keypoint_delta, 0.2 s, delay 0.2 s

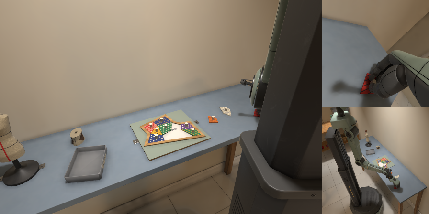R 465 527 826, 0 100 0, 58 0 81, 6, tips 20 43 149, 31 67 150, 9 67 150, -13 48 80. Base. Camera 552, -2 51 86, 100 5 0

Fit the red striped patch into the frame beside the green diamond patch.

R499491499503500503498500496t500501499i499499499m499500499r500500498 B500500500
